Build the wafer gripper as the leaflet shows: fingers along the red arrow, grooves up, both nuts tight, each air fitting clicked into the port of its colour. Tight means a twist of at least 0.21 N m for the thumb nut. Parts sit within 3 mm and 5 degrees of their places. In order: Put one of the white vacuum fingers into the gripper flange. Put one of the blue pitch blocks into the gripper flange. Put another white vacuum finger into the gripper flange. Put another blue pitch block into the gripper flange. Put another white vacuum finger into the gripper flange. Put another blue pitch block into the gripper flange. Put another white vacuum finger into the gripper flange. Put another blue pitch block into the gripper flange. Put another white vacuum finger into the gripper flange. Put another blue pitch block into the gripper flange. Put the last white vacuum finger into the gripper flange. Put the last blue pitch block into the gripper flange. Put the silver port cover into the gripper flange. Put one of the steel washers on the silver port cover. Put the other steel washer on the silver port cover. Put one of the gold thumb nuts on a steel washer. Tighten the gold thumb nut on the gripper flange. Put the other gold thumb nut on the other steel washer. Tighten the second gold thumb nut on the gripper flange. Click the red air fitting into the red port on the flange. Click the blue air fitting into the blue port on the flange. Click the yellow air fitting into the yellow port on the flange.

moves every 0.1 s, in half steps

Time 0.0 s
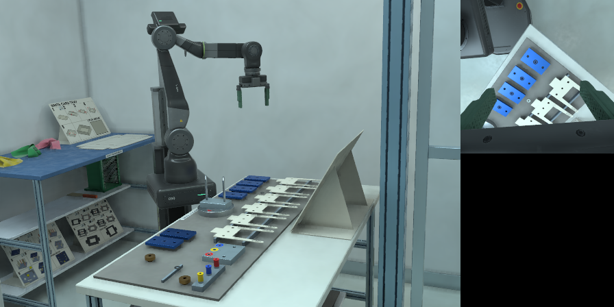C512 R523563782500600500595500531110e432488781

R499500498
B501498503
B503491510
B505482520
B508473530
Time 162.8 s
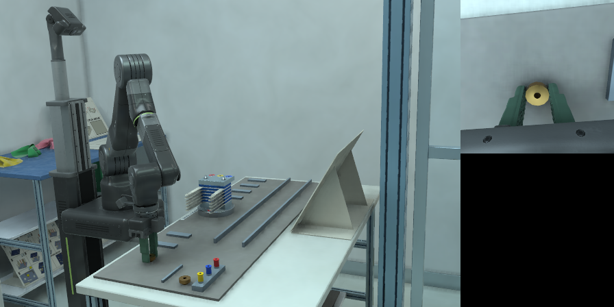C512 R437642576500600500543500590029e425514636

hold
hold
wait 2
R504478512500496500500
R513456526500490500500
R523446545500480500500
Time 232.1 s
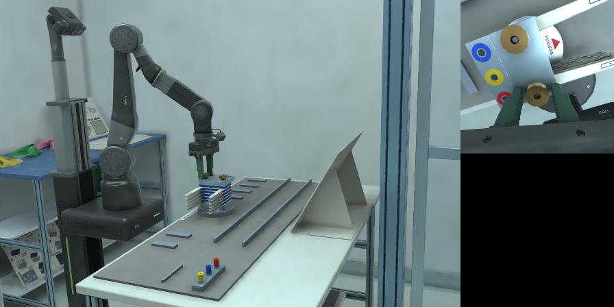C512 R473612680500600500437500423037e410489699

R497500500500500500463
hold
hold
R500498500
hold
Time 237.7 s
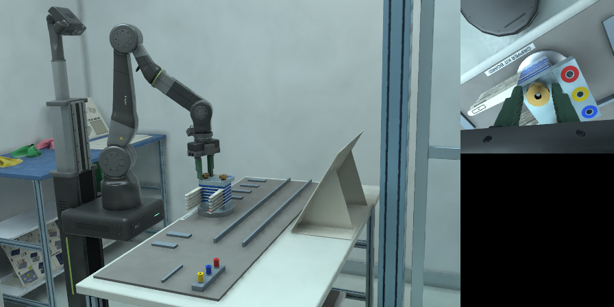C512 R473612680500600500570500572037e409489699

R497500500500388500500
R498500501498388501500
R500500500498386501500
R500500500500386500500
R499500498500386500500
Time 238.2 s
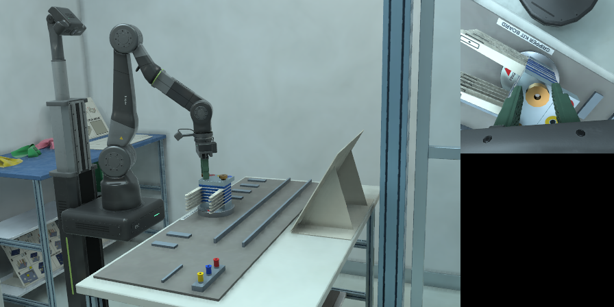C512 R473612680500600500473501596037e410489699

R499498498500386500500
R500498500500386500500
R500500500500388500500
R498500501498388501500
R497500500498386501500
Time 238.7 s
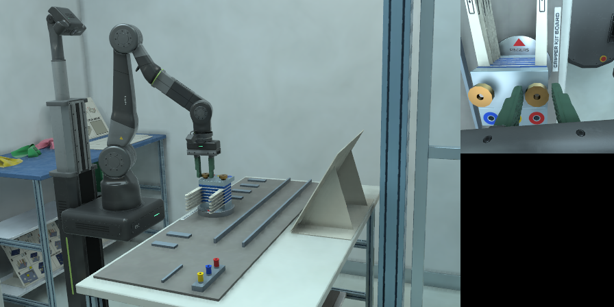C512 R473612680500600499403500525037e410489699

R500498500500386500500
R500498500500386500500
R500500500500386500500
R497500500500394500500
R499500498500434500500
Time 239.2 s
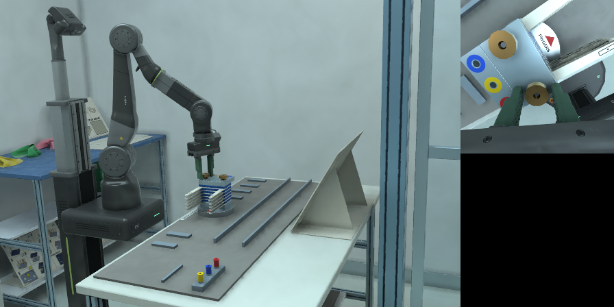C512 R473612680500600500429500430037e409489699

R499500498500476500500
R500500500
R498498501500500500463
hold
hold
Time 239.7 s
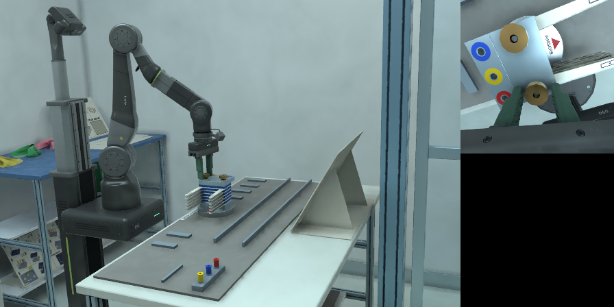C512 R473612680500600499437500423037e409488699

hold
hold
R499500498
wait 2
R499500498500544500500
R499500498500586500500
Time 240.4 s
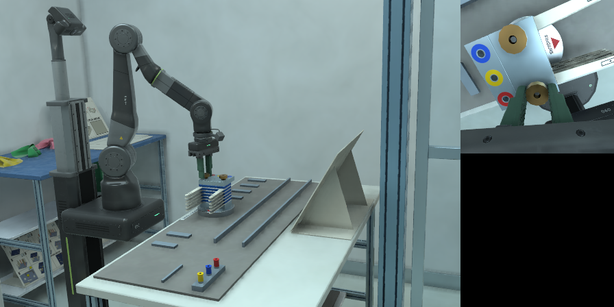C512 R473612680500600500428500430027e409488699

R499500498500604500500
R499500498500606500500
R498500497500606500500
R498500497500606500500
R498500497500608500500
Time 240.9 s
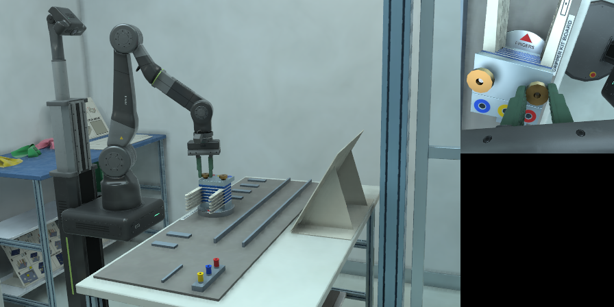C512 R473612680500600500402500519027e410489699

R496500498500608500500
R496500498499606498500
R496500498499606498500
R496500498500608500500
R496500498500608500500
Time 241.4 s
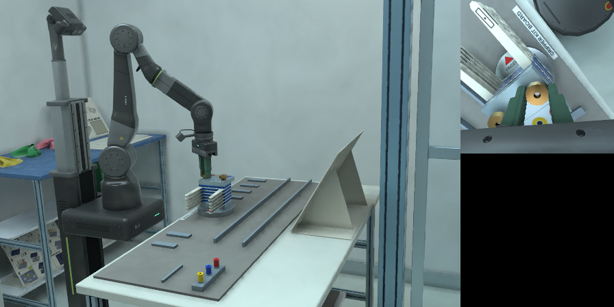C512 R473612680500600500460500592027e410489699

R496500498499608498500
R496500498499608498500
R496500498500606500500
R496500498500606500500
R494502499500608500500
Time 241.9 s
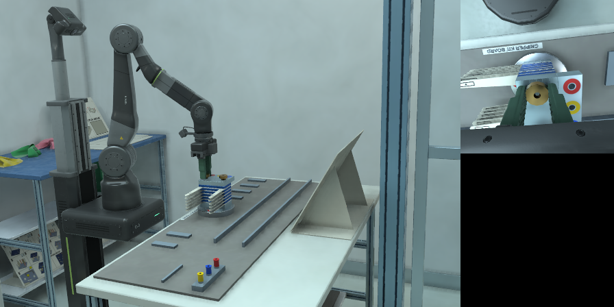C512 R473612680500600499553500585027e410489699

R496502501500608500500
R496502501500608500500
R497502500500608500500
R497502500500608500500
R497502500499608498500
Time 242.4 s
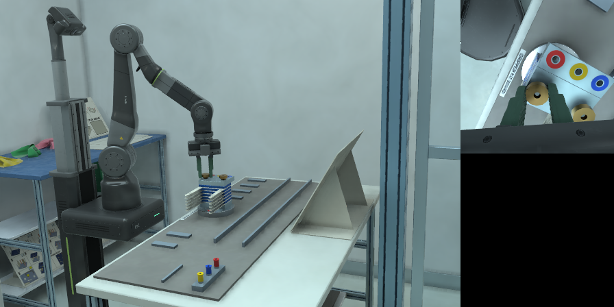C512 R473612680500600500600500504027e410489699

R497502500499608498500
R497502500499608498500
R497502500499608498500
R497500500502604499500
R498500501502568499500
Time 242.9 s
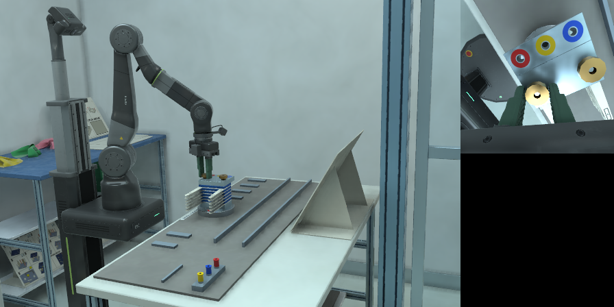C512 R473612680500600500562500421030e410489699

hold
hold
hold
R498500501500500500512
hold
hold
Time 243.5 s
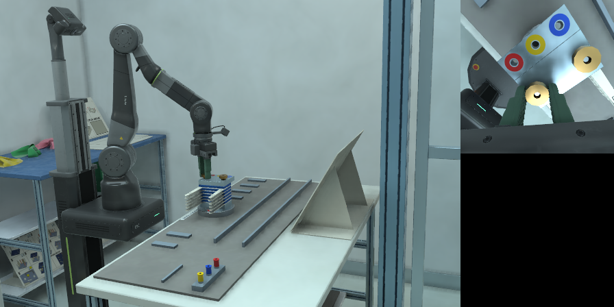C512 R473612680500600500552500415036e410489699

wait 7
R500500500
hold
hold
R501474494
R500450484500500500488
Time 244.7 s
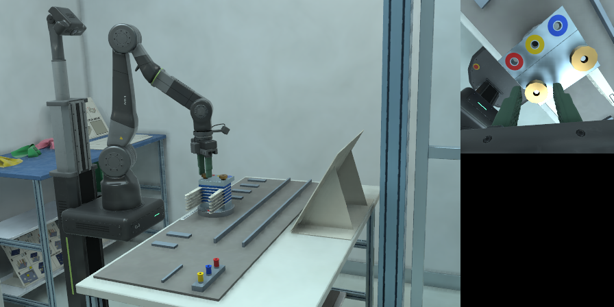C512 R473609679500600500552500415040e408488699

R502450455
R503468423
R508490401
R509504393
R509514390
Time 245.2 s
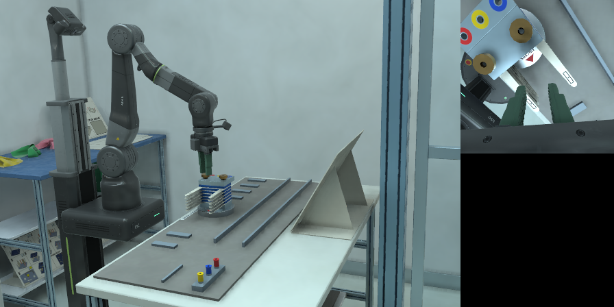C512 R475604657500600501552500415028e410489694

R508520391
R506524393
R506526393
R508528391
R509528393
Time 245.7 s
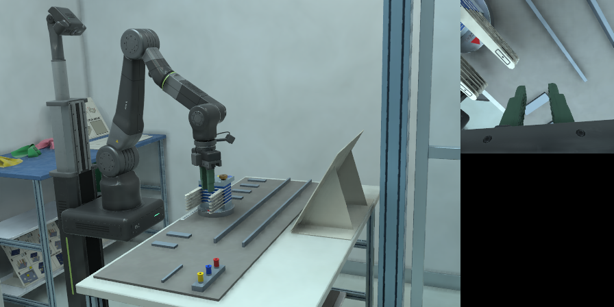C512 R478611628500600501552500415028e424494681

R508526394
R508524394
R506524393
R506522393
R508522394
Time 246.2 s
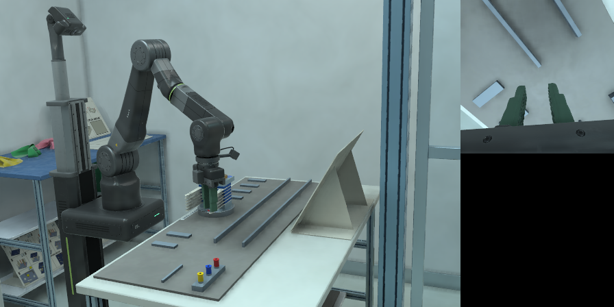C512 R480617599500600501552500415028e435503662

R508522394
R508520394
R508520394
R507518397
R507518400
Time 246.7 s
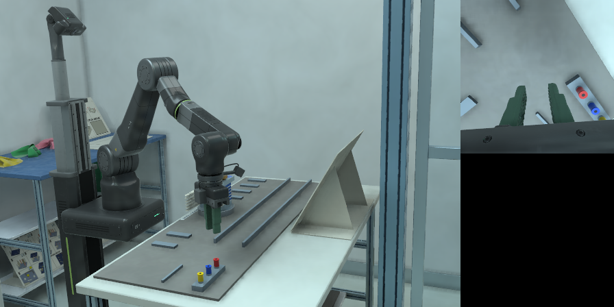C512 R482623571500600500552500415028e442517643

R506516408
R505514419
R504510435
R503508449
R502504473
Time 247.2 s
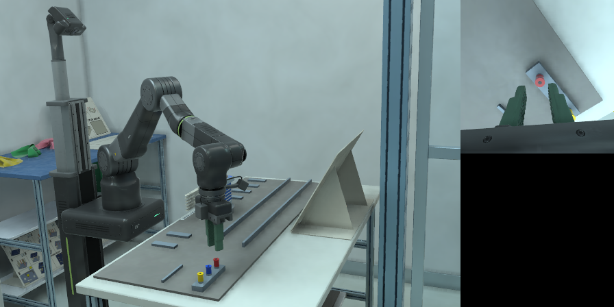C512 R484626552500600500552500415028e446532630

R499500493
hold
hold
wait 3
R501496504
hold
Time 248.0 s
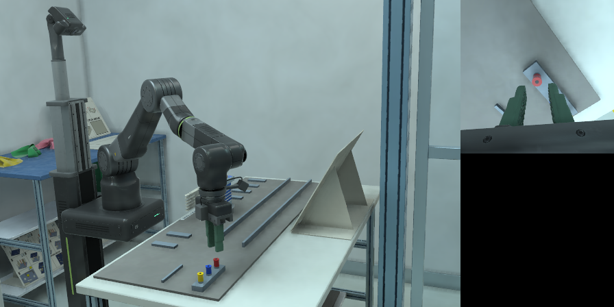C512 R484626552500600500552500415028e446532629

hold
hold
R497524502
R497550502
R500552503
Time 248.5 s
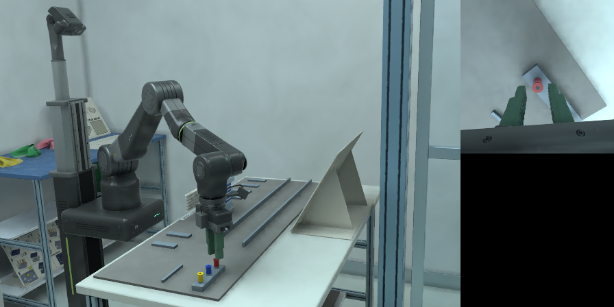C512 R484633552500600500552500415028e447534628

R500534503500500500472
R500518503
R498508501
R500502503
hold
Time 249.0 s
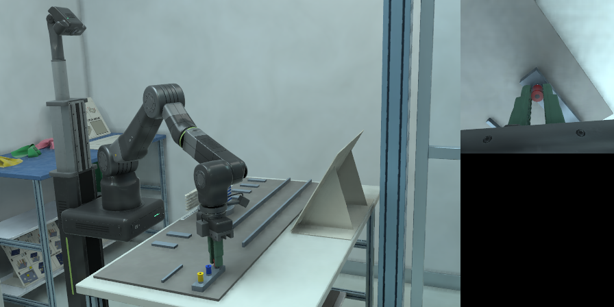C512 R484637552500600500552500415014e448537627

hold
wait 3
R498478501
R498458504
R498446517
R498446532
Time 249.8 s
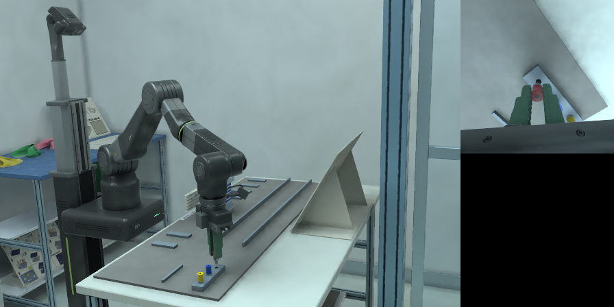C512 R484630553500600500552500415014e446533629

R498450558
R497454579
R498458597
R496462603
R495466609
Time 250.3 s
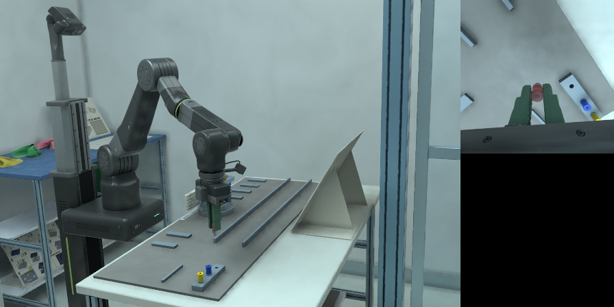C512 R483619574500600500552500415014e442516645

R495468609
R495470609
R496470608
R496472608
R495472609
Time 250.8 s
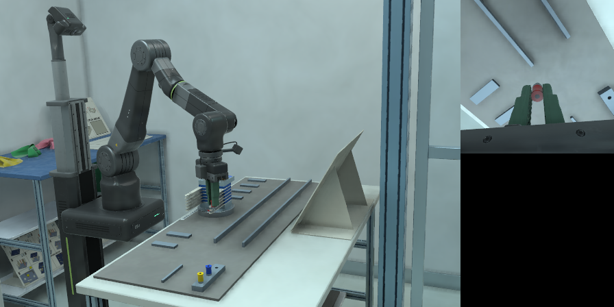C512 R482611602500600500552500415014e434502664

R495472609
R495470609
R495472609
R495472609
R495472606
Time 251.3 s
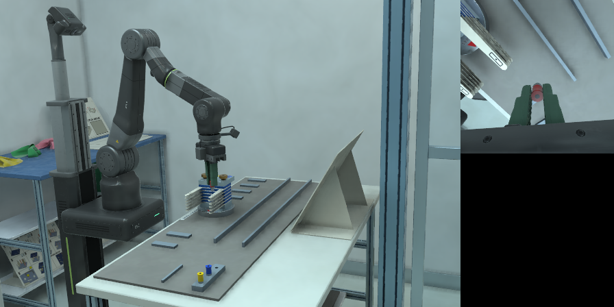C512 R481604631500600499552499415014e423493682

R495472606
R496474608
R495476609
R495480609
R495488609
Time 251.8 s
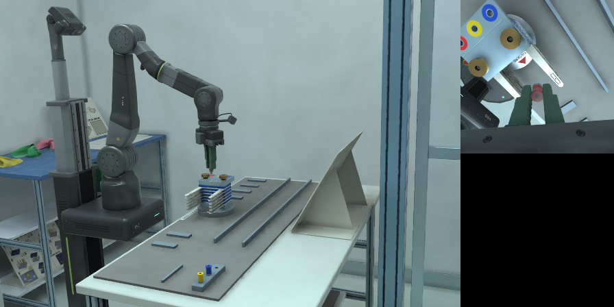C512 R479598660500600499552499415014e410489695

R496498608
R498510604
R498522591
R497532577
R498538558
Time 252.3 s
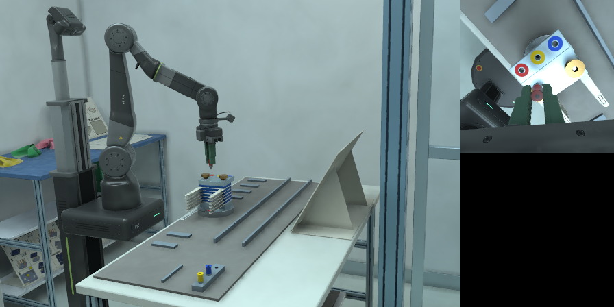C512 R478602685500600499552499415014e405488700

R500536541
R501522520
R501506507
hold
R499500498
hold
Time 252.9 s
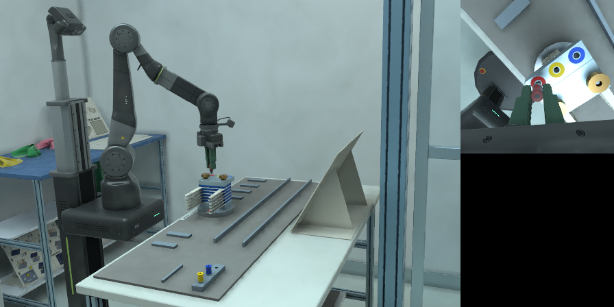C512 R478607691500600500552500415014e408488701

hold
R499500498
R500502497
hold
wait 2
R497502500
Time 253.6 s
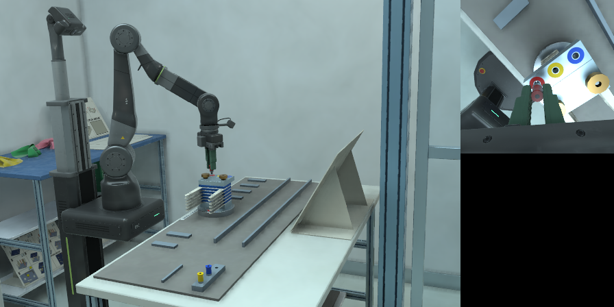C512 R478607690500600500552500415014e409488701

R497504500
R499510498
R499512498
R499510498
hold
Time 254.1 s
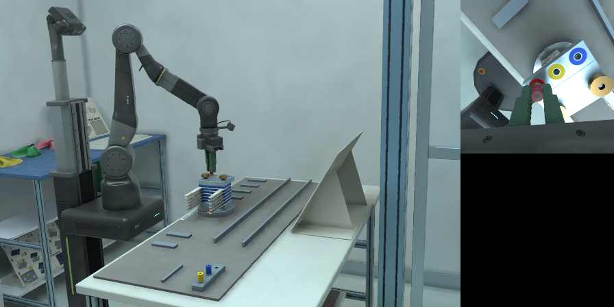C512 R478610690500600500552500415014e410489701

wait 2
R500502500
R500506500
R498510501
R497512500
R499516498
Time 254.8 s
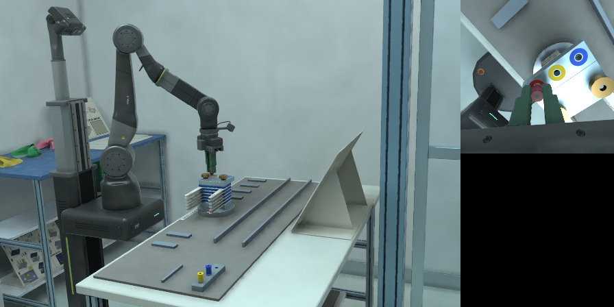C512 R478610690501600500552500415014e411489701

R499520498
R499522498
R499524498
R499526498
hold
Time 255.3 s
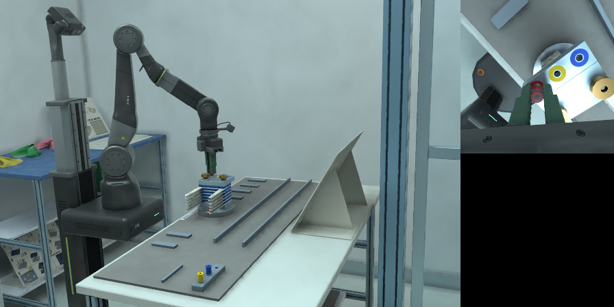C512 R478611690501600500552500415014e412489701

R499522498
hold
R499514498
R497504500
R497500500
R499496498
